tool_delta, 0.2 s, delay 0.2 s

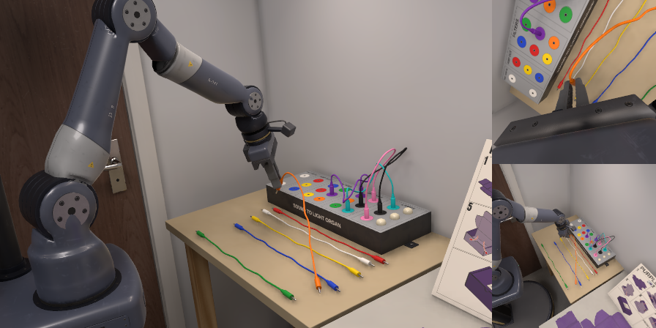R 28 432 1208, 26 95 15, -17 20 -96, 9. Base. Camera 554, -3 30 95, 99 11 0

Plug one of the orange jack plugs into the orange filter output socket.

R548477505497537467491
